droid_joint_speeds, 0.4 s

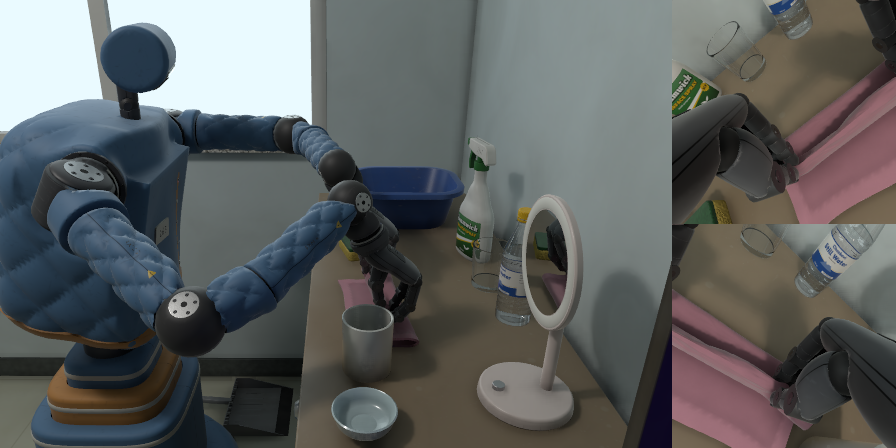R joints 75 43 -50 99 53 -91 39, 624 -252 44, -16 -1 -99, 99 6 -16, 0, tips 15 35 123, 24 50 125, 6 50 126, -13 48 121. L joints 104 -3 -91 72 64 -84 81, 606 -93 45, -16 -2 -99, -99 -6 16, 0, tips 17 -34 123, 24 -48 124, 6 -48 125, -13 -47 121. Torso joints 210. Camera 530 -1066 536, 0 93 -38, 100 0 0

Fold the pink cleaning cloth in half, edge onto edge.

[-0.03, 0.01, 0.00, 0.02, 0.02, 0.00, 0.01, 1.00, 0.000, 0.000, 0.000, 0.000, 0.000, 0.000, 0.000, 0.000, 0.000, 0.000, 0.000, 0.000, -0.02, 0.00, -0.01, 0.04, 0.00, -0.01, 0.03, 1.00, 0.000, 0.000, 0.000, 0.000, 0.000, 0.000, 0.000, 0.000, 0.000, 0.000, 0.000, 0.000, 0.000]
